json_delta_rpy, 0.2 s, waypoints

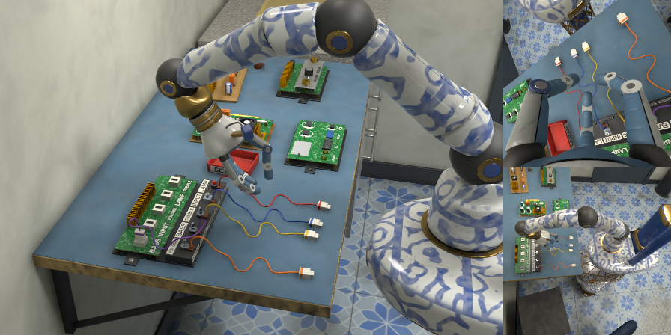R 455 6 111, -60 -1 -80, 70 47 -53, 28, tips 0 -22 147, 19 11 147, -19 11 146. Base. Camera 234 990 830, 19 -80 -56, -97 -23 1

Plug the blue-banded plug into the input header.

{"arm": {"position": {"x": -18.1, "y": -9.4, "z": -12.5}, "rotation": {"roll": -5.7, "pitch": 5.1, "yaw": -5.3}, "grip": 0.21, "thumb": {"thumb_x": 0.0, "thumb_y": 0.1, "thumb_z": 0.0}, "index": {"index_x": -0.1, "index_y": -0.1, "index_z": 0.0}, "middle": {"middle_x": 0.1, "middle_y": -0.1, "middle_z": 0.0}}, "base": {"forward": 0.6, "left": -0.7, "turn_left": 0.0}}
